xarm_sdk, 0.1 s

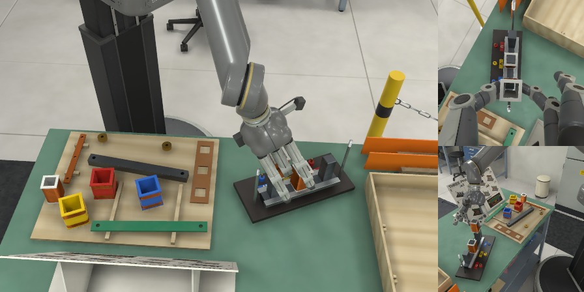R 707 -133 982, 15 34 -93, 91 -42 0, 33, tips 0 -30 175, 30 95 177, 0 27 177, -30 94 176. Base. Camera 1080 -723 1795, -46 48 -75, 72 70 1
arm.set_servo_cartesian([706.5, -132.9, 981.8, -179.8, -22.2, 65.4])
arm.set_gripper_position(183)
arm.move_thumb(0.0, -29.6, 175.2)
arm.move_index(30.3, 94.7, 176.5)
arm.move_middle(0.0, 26.6, 177.4)
arm.move_ring(-30.3, 94.0, 176.0)
base.move(0.0, 0.0, 0.0)

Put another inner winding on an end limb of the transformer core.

arm.set_servo_cartesian([705.9, -131.8, 979.6, -180.4, -21.8, 65.6])
arm.set_gripper_position(100)
arm.move_thumb(0.0, -0.3, 163.4)
arm.move_index(30.3, 94.3, 176.7)
arm.move_middle(0.0, -16.5, 155.5)
arm.move_ring(-30.3, 94.0, 175.9)
